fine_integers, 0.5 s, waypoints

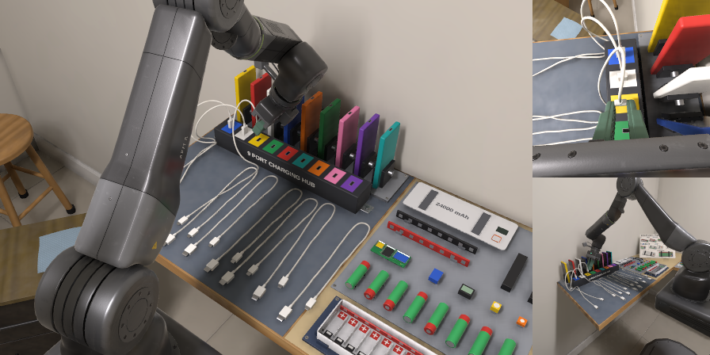R 648 190 99, 0 51 -86, 100 -1 -1, 15. Base. Camera -119 -424 836, 58 46 -67, 60 -80 -2
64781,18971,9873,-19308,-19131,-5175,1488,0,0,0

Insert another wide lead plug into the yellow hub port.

65205,18980,9101,-19339,-19130,-5199,0,-3,27,0
